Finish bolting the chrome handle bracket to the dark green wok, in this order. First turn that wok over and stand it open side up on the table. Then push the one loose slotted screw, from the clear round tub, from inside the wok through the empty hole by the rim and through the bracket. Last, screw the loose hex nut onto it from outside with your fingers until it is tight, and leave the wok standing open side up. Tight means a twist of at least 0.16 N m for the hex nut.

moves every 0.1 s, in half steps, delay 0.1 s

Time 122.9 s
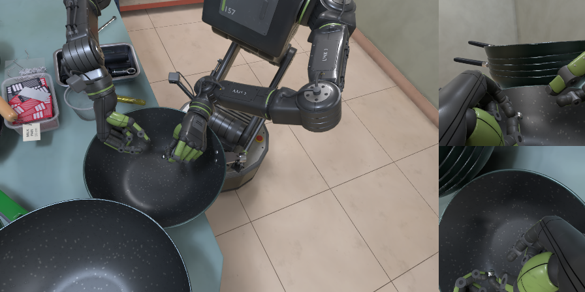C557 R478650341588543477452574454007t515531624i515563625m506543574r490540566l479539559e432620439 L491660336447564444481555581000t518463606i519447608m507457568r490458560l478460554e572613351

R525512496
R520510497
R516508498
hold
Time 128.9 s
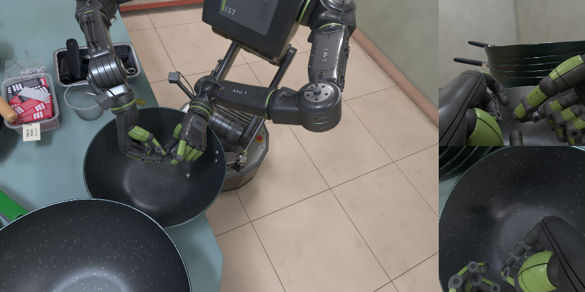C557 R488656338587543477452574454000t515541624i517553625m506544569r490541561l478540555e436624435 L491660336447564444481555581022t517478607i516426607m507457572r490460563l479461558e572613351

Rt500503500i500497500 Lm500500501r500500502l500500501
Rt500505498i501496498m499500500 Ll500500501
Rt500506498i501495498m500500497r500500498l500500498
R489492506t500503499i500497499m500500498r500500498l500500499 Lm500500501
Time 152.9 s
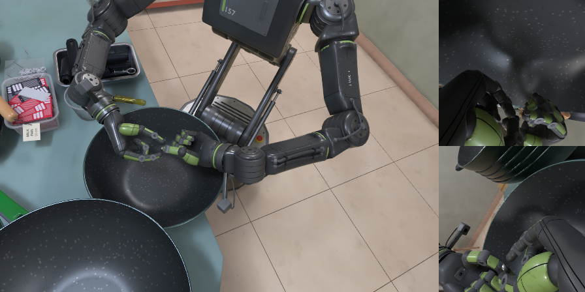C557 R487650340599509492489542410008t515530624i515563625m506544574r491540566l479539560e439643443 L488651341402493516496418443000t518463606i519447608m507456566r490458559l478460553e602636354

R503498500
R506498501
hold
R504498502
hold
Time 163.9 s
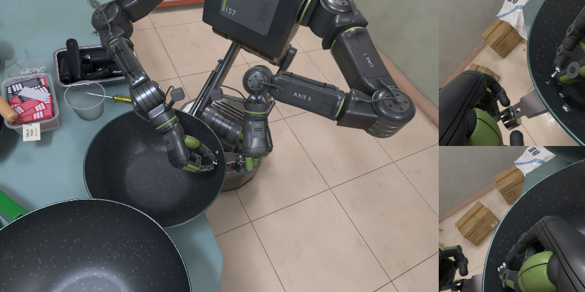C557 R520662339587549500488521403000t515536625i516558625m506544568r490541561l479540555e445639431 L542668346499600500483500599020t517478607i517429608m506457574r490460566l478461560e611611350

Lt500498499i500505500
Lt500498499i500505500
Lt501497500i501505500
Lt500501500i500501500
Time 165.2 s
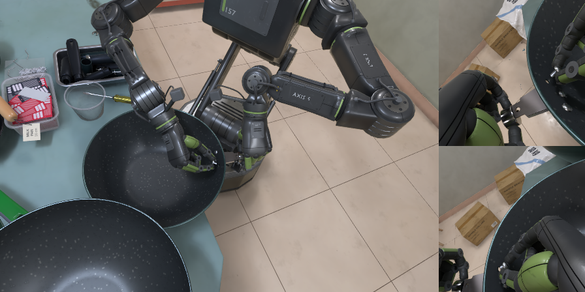C557 R520662339587549500488521403000t515536625i516558625m506544568r490541561l479540555e445639431 L541668346499600500483500599012t517473606i517435607m506457568r490460560l479461555e611612350

hold
Lm500499499r500499499l500499499
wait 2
L500496503496500498500
L501494504493500498500
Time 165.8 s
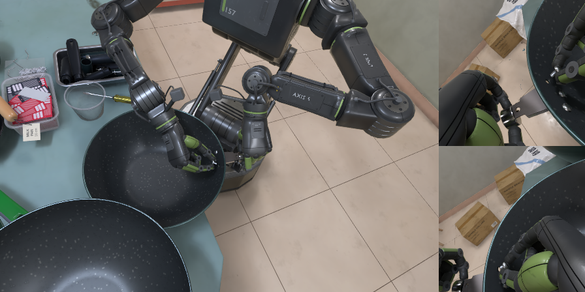C557 R520662339587549500488521403000t515536625i516558625m506544568r490541561l479540555e445639431 L541668346499600500483500599013t517473606i517435608m506455565r490459558l479459553e611612350

L499494506492500499500
L499494506492500499500
hold
hold
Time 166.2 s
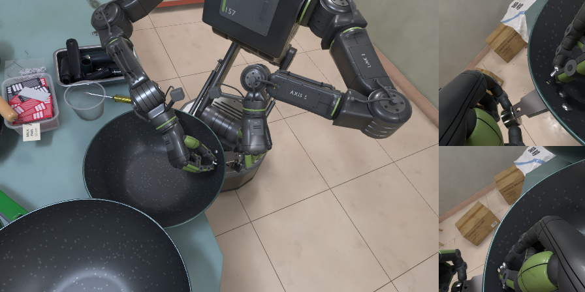C557 R520662339587549500488521403000t515536625i516558625m506544568r490541561l479540555e445639431 L541668346500600494483506598013t517473606i517435608m506455565r490459558l479459552e609612349

hold
L500496503497500500500i501504498r499499499
L498498504493500498500t500497499i501506498
L498498504492500499500m500500499
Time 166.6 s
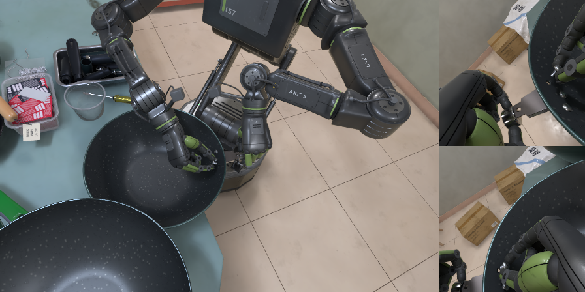C557 R520662339587549500488521403000t515536625i516558625m506544568r490541561l479540555e445639431 L541668346501600492483508598013t517473606i518435608m506455565r490458558l479459552e608612349

L498498504492500499500l500500499e488492497
L498498504492500499500e486482495
L500498503493500498500
hold
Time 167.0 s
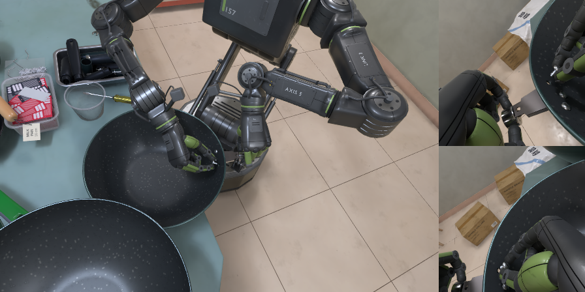C557 R520662339587549500488521403000t515536625i516558625m506544568r490541561l479540555e445638431 L541668347502599486483514598012t517472606i517435608m506455564r490458557l478459552e605610349

hold
hold
Rt502506498i500496499 Le499490498
L502498503e494482499
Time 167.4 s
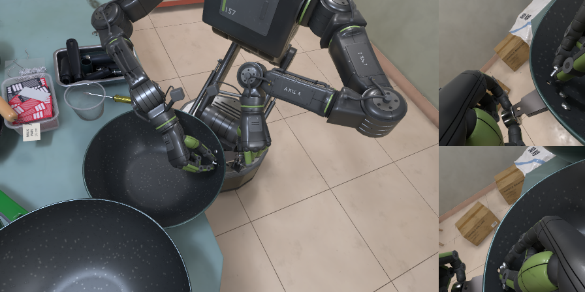C557 R520662339587549500488521403000t515536625i516558625m506544568r490541561l479540555e445638431 L541668346502599485483515597012t517472606i517435608m506455564r490458557l478459552e605610348

L502496503e499482498
Rt500504499 Le497486500
hold
hold
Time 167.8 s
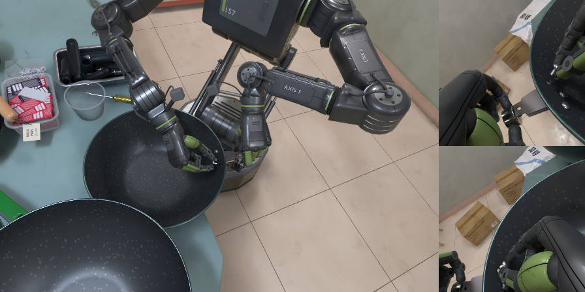C557 R520661339587549500488521403000t516537624i516559626m506544568r490541561l479540555e445639431 L542668347502599485483515597012t518472606i517435608m506455564r490458557l478459552e604606348

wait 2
L501496502
hold
L502494503
hold
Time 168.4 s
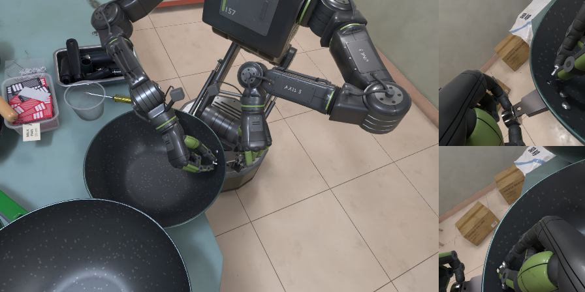C557 R520662339587549500488521403000t516537624i516559626m506544568r490541561l479540555e445638431 L542668347502599486483515597012t518472606i517435608m506455564r490458557l478459552e604606348

Lt499498499i501507497m500500499r500499499
Lt499497498l500499500
Lt499496498i502508496
Lt499495498i502509496
Lt499493497i502511494r500500499
R502500503t499504499i501494499 Lt499494497i501510495l501500499
R505502504 Lt499495498i501509496
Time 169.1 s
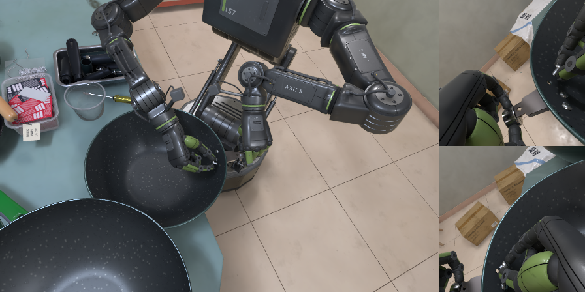C557 R520662339587549500488521403000t516537624i516559626m506544568r490541561l479540555e445638431 L542667347502599485483515597011t517472606i518436608m506455563r490457556l478458551e604606348

R505502504 Li502510495
R504502505 Li502509495
R504504505 Lt499499499i501506497m500499499
R505502504
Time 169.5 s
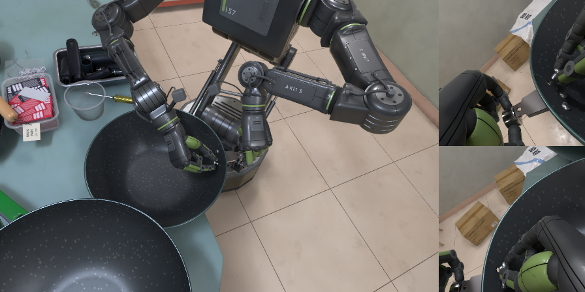C557 R521663339587549500488521403000t515536625i516558626m506544568r490541561l479540555e446639431 L542667347502599485483515597011t517472607i518436608m506455563r490457556l478458551e604606348

R502500503 Lm501500500l500500501
Lm500501501
hold
hold
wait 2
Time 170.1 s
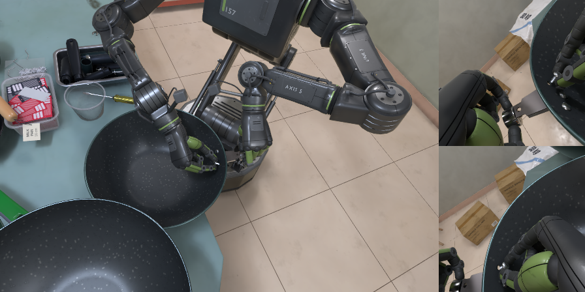C557 R521663340587549500488521403000t515536625i516558626m506544568r490541561l479540555e446639432 L542667347502599485483515597012t517473607i517436608m506456563r490457556l478458551e604606348

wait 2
R501498502496504505500 L500496503494500499500e493494498
R505496504492508509500e496494498 L500496503490500500500e483488498
R506494505492508509500 L498496504489500498500
R505498506493508508500 L498496504490500497500t500498499e480490497
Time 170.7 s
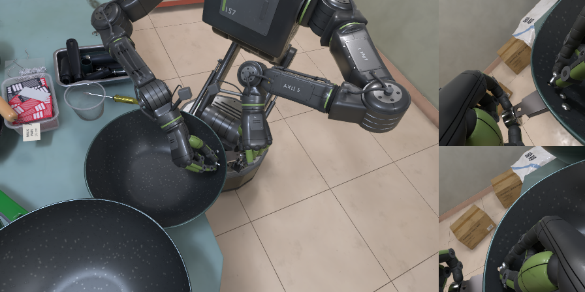C557 R522663339585553495483517403000t515536625i516558626m506544568r490541561l479540555e445638432 L542667347502598481483519597012t517472607i517436608m506456563r490457556l478458551e603605348

R502494503495506506500 Lr500500501
R502498503 L500498503497500500500
R501498502500500500500 L500498503t500497498i502507496
R501498502 Lt499498499i501506497
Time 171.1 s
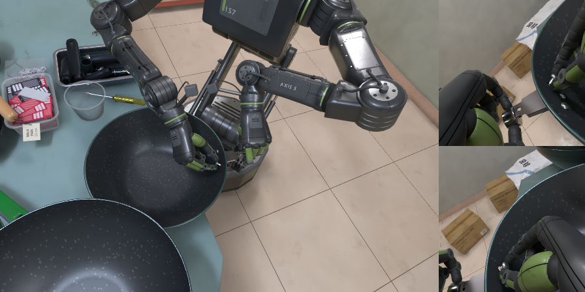C557 R522663340582556490479514403000t515536625i516558626m506544568r490541561l479540555e445638432 L542667347503597477483523596012t517472607i517435609m506456563r490457557l478458551e600604348

hold
R501498502 L500496503496502498500e490490500
Re499494496 L500498503493500498500t500498499e484486499
R503500500 L500498503494500499500e483486500
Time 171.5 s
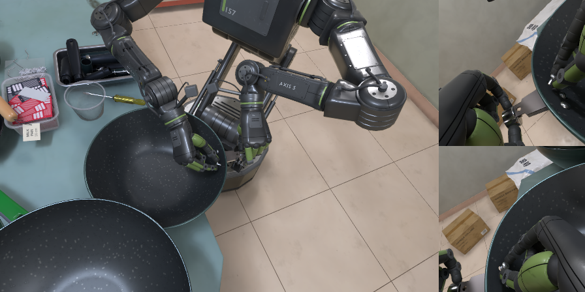C557 R522664339583556490479514403000t515536625i516558626m506544568r490541561l479540555e445639432 L542667347504597476484525596012t517472607i517435609m506456563r490457557l478458551e599603348

R503500500 L500496503494500499500e489486498
Le490492500
hold
hold
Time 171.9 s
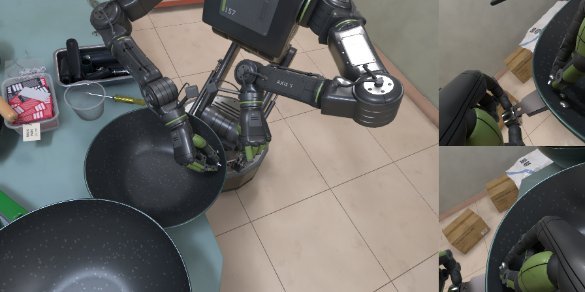C557 R523664339583555490479514403000t515536625i516557626m506544568r490541561l479540555e445638432 L542667347504596473484528595012t517472607i517435609m506456563r490457557l478458551e596600348

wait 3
R502498503
hold
hold
R500502500502496499500
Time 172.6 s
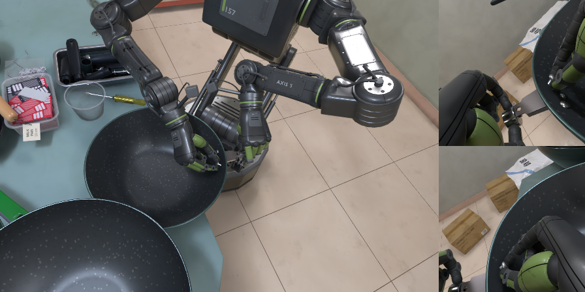C557 R523664339583556490479514403000t514537624i516558626m506544568r490541561l479540555e445638432 L542667347504596473484527595012t517472607i517435609m506456563r490457557l478458551e596600348

R500502497506492498500
R500500497506490498500
R502500499505492496500
R501498502503496498500
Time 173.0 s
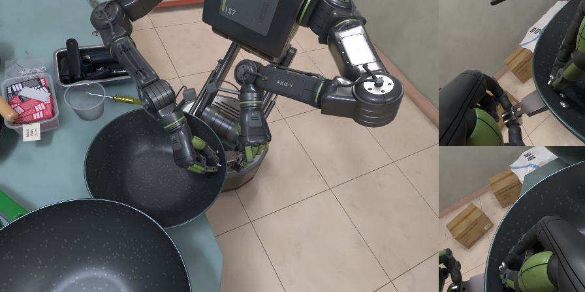C557 R523664339584555497485517403000t515537624i516558626m506544568r490541561l479540555e446637430 L542667347504596473484527595012t517472607i517435609m506456563r490457557l478458551e596600348

R501498502
hold
Rt502504499
hold
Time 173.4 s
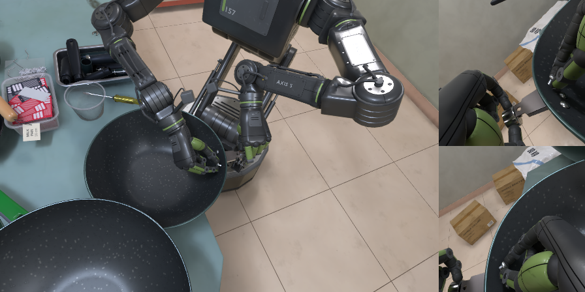C557 R523664339584554499487519403000t515536624i516558626m506544568r490541561l479540555e446637430 L542667347504596473484527595012t517472607i517435609m506456563r490457557l478458551e596600348

hold
R501498502501496502500
R503498500504494505500
R503498500504492505500
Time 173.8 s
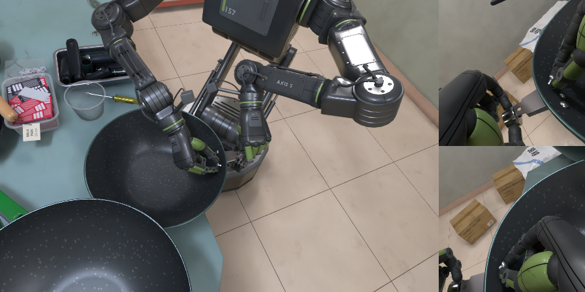C557 R523664339584554500488519403000t516537624i516558626m506544568r490541561l479540555e446637429 L542667347504596473484527595012t517472607i517435609m506456563r490457557l478458551e596600348

R503498500504492505500
hold
Rt499503499
hold
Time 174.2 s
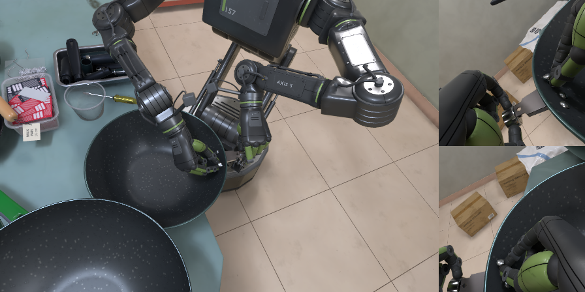C557 R523664339582556506492522403000t516539624i517553625m506544568r490541561l479540555e448635427 L542667347504596473484527595012t517472607i517435609m506456563r490457557l478458551e596600348

hold
R500498500496496505500
R500496500493490510500t500502501i500498501m500500506r500499506l500499505
R502496499492490509500
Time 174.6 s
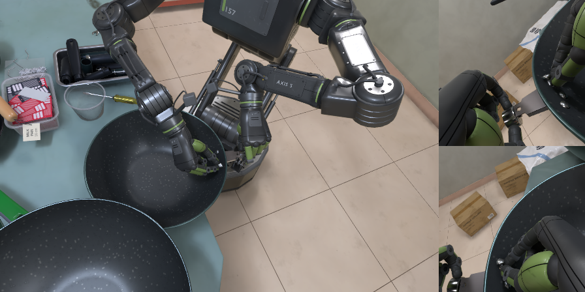C557 R523664339581558506493520402000t515540623i517553625m506544568r490541561l479540555e448635427 L542667347504596473484527595012t517472607i517435609m506456563r490457557l478458551e596600348

R500498500496494505500t500503501i500498500l500499504
R501498502498498501500t500504499i501496499r500500501l500500501
Rt500506498i501493498m500500498r500500497l500500498
Rm500500497
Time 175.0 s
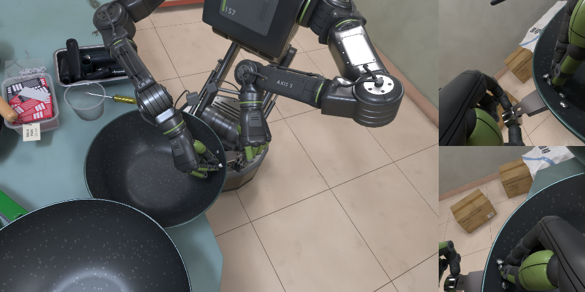C557 R523664338578562508497517401000t515540625i516553626m506544574r490540566l478539560e448634426 L542667347504596473484527595012t517472607i517435609m506456563r490457557l478458551e596600348

R500498503498498501500i501494498m500500497r500500497l501500497
R500496500496494505500m500500497r500501498l501501498
R502496499493490510500t501505499i501496499r500501498
R502496499488486514500t500504499i500499500m500500501r500501500
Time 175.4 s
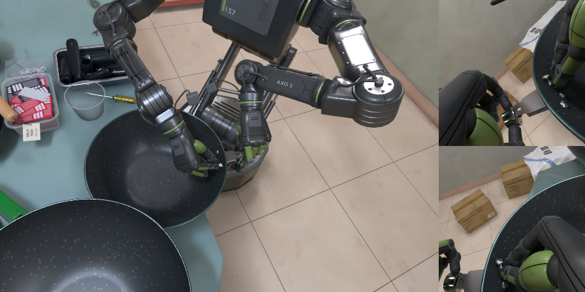C557 R523664338577563509499516401000t515540625i517550625m506544570r490540563l479540556e449634425 L542667347504596473484527595012t517472607i517435609m506456563r490457557l478458551e596600348

R500496500486484515500r500500502l500499502
R500496500486484515500t500507498i500496499m500500502
R502496499486482515500r500499500l500500501
R502496499486482515500t501507498m500500499r500500499l500500499
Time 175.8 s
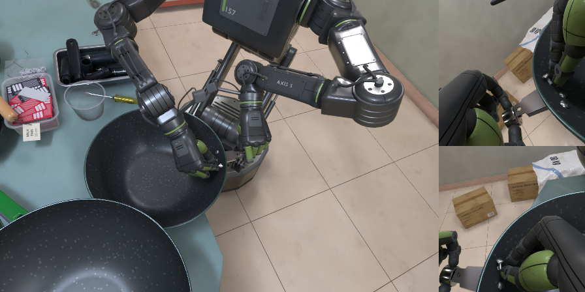C557 R523664338568572511509507401000t515540625i517551626m506544571r490541564l479539558e450632424 L542667347504596473484527595012t517472607i517435609m506456563r490457557l478458551e596600348

R502496499486484515500r500500498
R502496499486484515500m500500498
R502496499488484514500l501500499
R501496502491488512500i501495498
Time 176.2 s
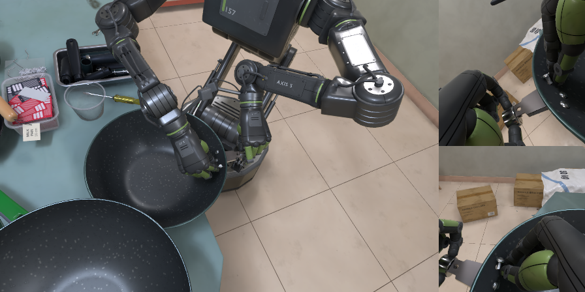C557 R523664337558581512522498402000t515541625i517552626m506544570r490541562l478539557e452631421 L542667347504596473484527595012t517472607i517435609m506456563r490457557l478458551e596600348

R501496502492494506500
R500496503495504494500
R499498506499512486500m500500499r500501499l500501499
R499500506501516482500
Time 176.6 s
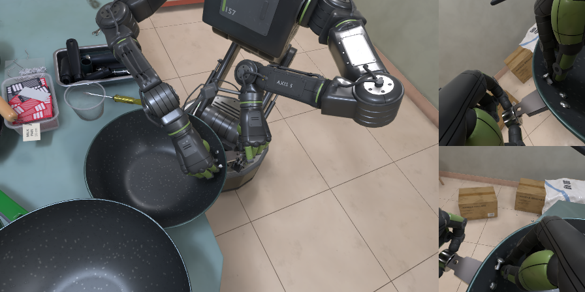C557 R523664337554583509526494404000t515541625i517552626m506544569r490541562l479539556e452631421 L542667347504596473484527595012t517472607i517435609m506456563r490457557l478458551e596600348

R499498506503516480500
R499498506503516480500t501505498
R499498506503518480500i501495499
R502498506502516483500e489510516
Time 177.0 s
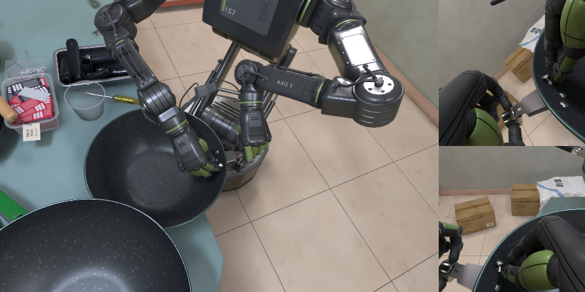C557 R523664337568573502511493401000t515541625i517552626m506544569r490541561l479540555e449636427 L542667347504596473484527595012t517472607i517435609m506456563r490457557l478458551e596600348

R501498504503514490500
R502498503505510504500t501506498
R504498502508504514500
R504498502509502518500i500494498
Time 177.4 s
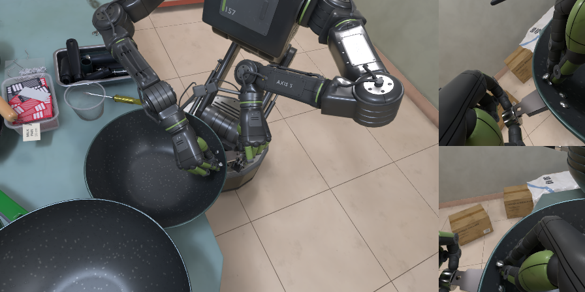C557 R524664337571570498502495400000t514541624i517552626m506544568r490541561l479540555e447635428 L542667347504596473484528595012t517472607i517435609m506456563r490457557l478458551e596600348

R501498502505502516500
R501498502502502509500
hold
hold
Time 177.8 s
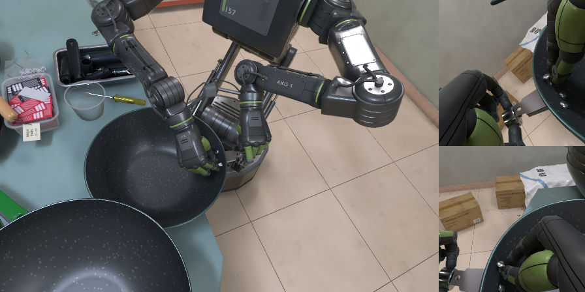C557 R524664337563577500500500400000t514541624i517551626m506544568r490541561l479540555e448631425 L542667347504596473484527595012t517472607i517435609m506456563r490457557l478458551e596600348

R501498504506500505500t501506499
R501496504510500510500t501503499i500498499m500500502r500499501l500499501
R502496503510502510500t501498500i500504500m500500504r500500502l500500502
R501496504512502509500t501495500i499506500m500500505l500500503
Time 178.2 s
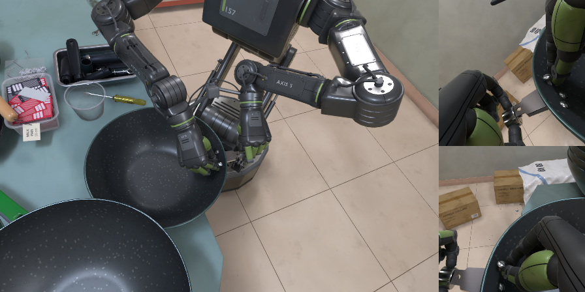C557 R524664338560580503500504400000t514541625i517552626m506544569r490541561l479540555e449629423 L542667347504596473484527595012t517472607i517435609m506456563r490457557l478458551e596600348

R501496504i499506500r500500502l500500502
Ri499505500r500500502l500500502
hold
Ri500503500r500500502l500500501
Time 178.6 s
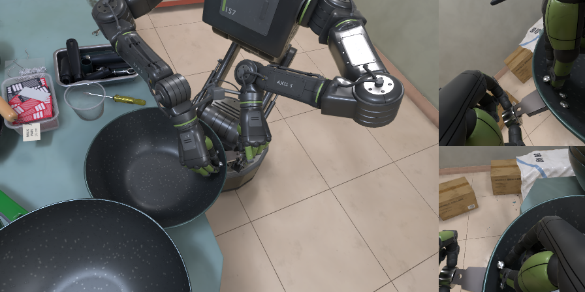C557 R524664338557582507499509400000t515536625i516557625m506544574r490541564l478540558e450627421 L542667347504596473484527595012t517472607i517435609m506456563r490457557l478458551e596600348

R500498503500500503500t500496500i499506500
R501498502500500510500i499506500r500499501l501499500
R504496502501498514500t500496500i499503500l501499500
R504492502500498517500i500499500
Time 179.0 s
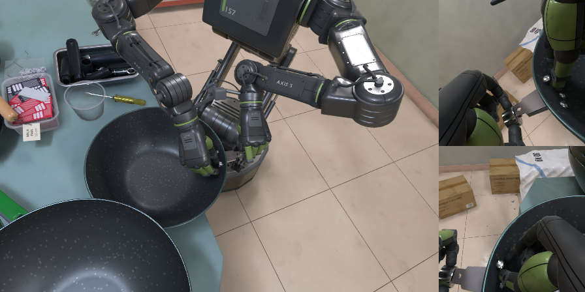C557 R524664338554584507499509400004t515534624i515563625m506544574r490541566l478540559e451626421 L542667347504596473484528595012t517472607i517435609m506456563r490457557l478458551e596600348

R504492502499498518500
R507492502499498518500
R506490501500498517500e514472485
R506488501499498516500e514472485
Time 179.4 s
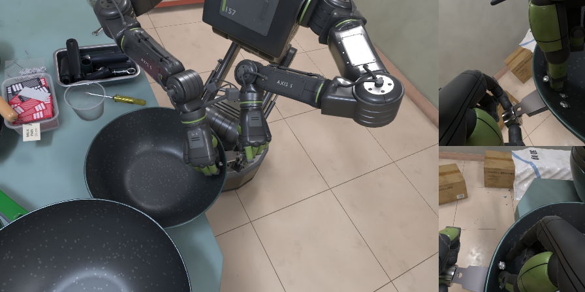C557 R524663338542590508499509400006t515532624i515562625m507544574r490540566l479539559e453621417 L542667347504596473484527595012t517472607i517435609m506456563r490457557l478458551e596600348

R504490502500500513500
R504492502500500510500
R504494502
R502494503500500503500
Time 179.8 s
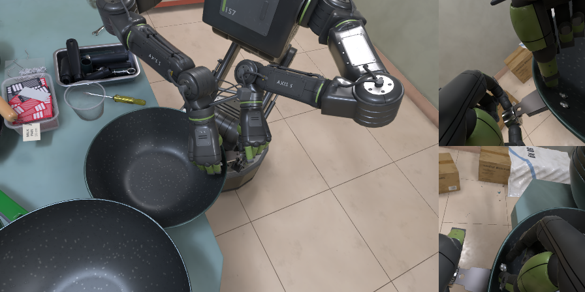C557 R525661338533594508499509400006t515532625i515562625m507544574r490540566l479539559e456617415 L542667347504596473484527595012t517472607i517435609m506456563r490457557l478458551e596600348

hold
hold
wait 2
R501500502
hold
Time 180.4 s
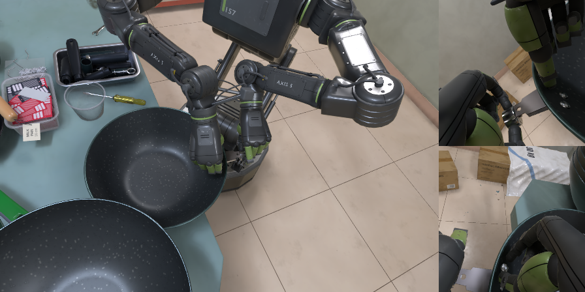C557 R526661338532594508499509400006t515532625i515562625m507544574r490540566l479539559e456616414 L542667347504596473484527595012t517472607i517435609m506456563r490457557l478458551e596600348

hold
R501498504t500506500i500496500
hold
R501498504t501506500i501495500
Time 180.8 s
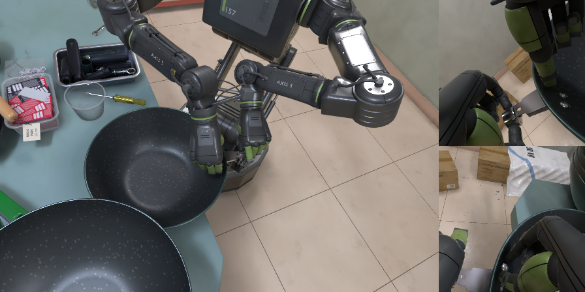C557 R526661338532594508498509400003t515534625i515560625m507544574r490540566l479539559e456616414 L542667347504596473484527595012t517472607i517435609m506456563r490457557l478458551e596600348

Rt501505500i501495500
Rt501503499i501497499
Rm500500498r500500498l500500499
Rl500501498
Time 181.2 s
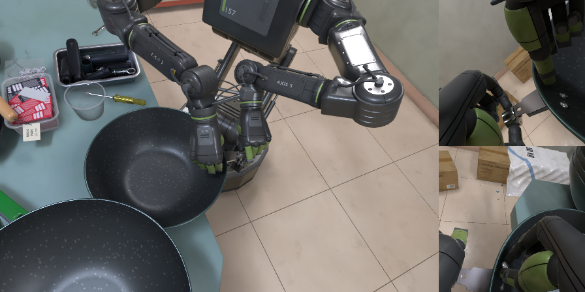C557 R526661338532594508498509400000t515537625i516559626m506544574r490540566l479539559e456616414 L542667347504596473484527595012t517472607i517435609m506456563r490457557l478458551e596600348

Rt500502499i500497499m500500497r500500498
Rr499501498
hold
hold
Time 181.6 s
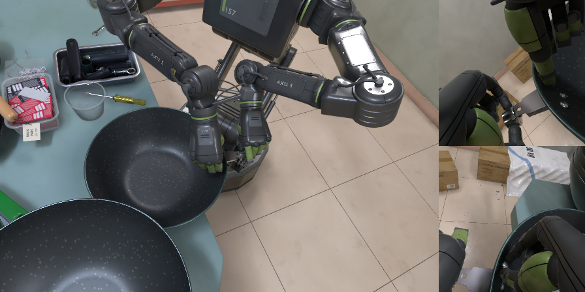C557 R526661338532594508498509400000t515537624i516559625m507544571r490541563l479540557e456616414 L542667347504596473484527595012t517472607i517435609m506456563r490457557l478458551e596600348

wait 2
R497498502502502486500
R494500502504504475500
R488502501504508469500
R488502501506510465500
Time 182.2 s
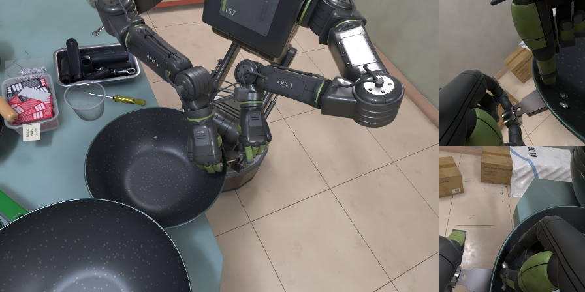C557 R526661338541591509498511401000t515537624i516559625m507544571r490541563l479540557e454619416 L542667347504596473484527595012t517472607i517435609m506456563r490457557l478458551e596600348

R488504501508510464500
R490504503508510464500
R490504503506510468500
R490502503504510472500l500500499
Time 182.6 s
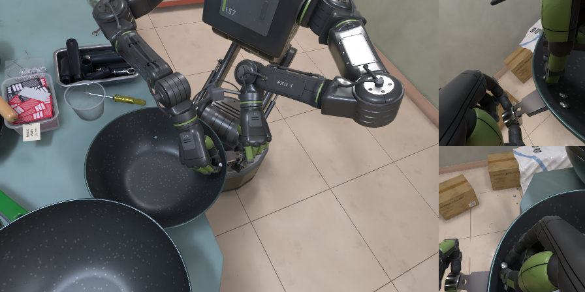C557 R524662338564576510494517402000t515537624i516558625m507544571r490541563l479540557e450627421 L542667347504596473484527595012t517472607i517435609m506456563r490457557l478458551e596600348

R495500504502508479500
R498500504502504486500
Rt500502501i500498501m500500504r500499504l501499503 Lt499498499i502507496
R498500501t500503501 Lt499499499r500500499
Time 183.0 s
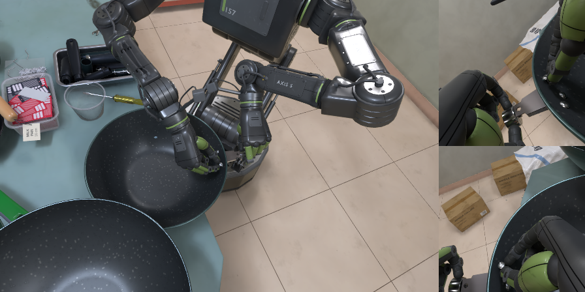C557 R523662338576564507492520402000t515539624i516556625m507544571r490541562l478540556e449633425 L542667347504596473484527595012t517472607i517435609m506456563r490457557l478458551e596600348

Rt500504500i500496500 Lt499498499
Rt500502499 Lt499497499i501508496
Rt501503499i501496499m500500498r500500498l500500499 Lt499495498i501509495
R501498504t501504499m500500497l500500498 Lt499496498i501508495m500499499
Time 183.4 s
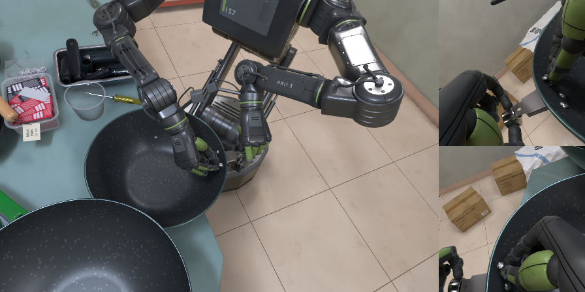C557 R523662338577564507492521402000t515541625i516554626m507544574r490540566l479539560e449633425 L542667347504596473484527595012t517472607i518436608m506456563r490457556l478458551e596600348

Rr500500497 Lt499499499i501507496
R501498504m500500498r500501498l500501498
R501500504t500503499 Lm500500501
hold
